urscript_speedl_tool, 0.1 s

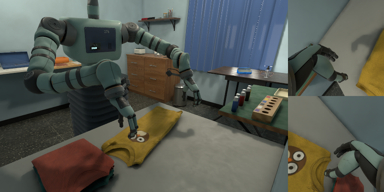R -59 295 482, -6 99 9, 63 11 -77, 51, tips 13 7 104, 18 71 105, 4 71 105. L 217 296 732, -6 99 8, -61 -10 79, 51, tips 13 -8 105, 18 -71 105, 3 -71 106. Base. Camera 398, 0 34 94, 100 0 0

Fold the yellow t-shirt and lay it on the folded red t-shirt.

speedl(in_tool([0.000, 0.000, 0.000, 0.00, 0.00, 0.00]), a=5) # right
rq_move(93) # right
set_thumb([0.000, 0.000, 0.000]) # right
set_index([0.000, 0.000, 0.000]) # right
set_middle([0.000, 0.000, 0.000]) # right
speedl(in_tool([0.000, 0.000, 0.000, 0.00, 0.00, 0.00]), a=5) # left
rq_move(95) # left
set_thumb([0.000, 0.000, 0.000]) # left
set_index([0.000, 0.000, 0.000]) # left
set_middle([0.000, 0.000, 0.000]) # left
set_base([0.014, 0.277, -0.53])
